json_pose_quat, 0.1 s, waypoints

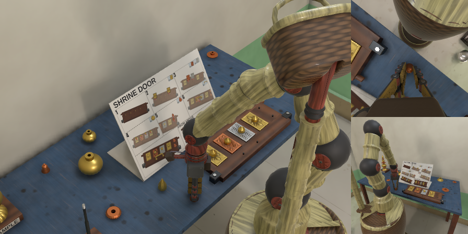R 323 16 31, -2 1 -100, -47 88 1, 20. Base. Camera -198 1003 1422, 38 -62 -69, -85 -52 1
{"arm": {"position": [0.323, 0.016, 0.031], "rotation": [0.007, 0.244, -0.970, -0.005], "gripper": 0.020}, "base": [0.000, 0.000, 0.000]}

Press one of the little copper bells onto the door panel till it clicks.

{"arm": {"position": [0.323, 0.016, 0.042], "rotation": [0.005, 0.240, -0.971, -0.005], "gripper": 0.009}, "base": [0.000, 0.000, 0.001]}
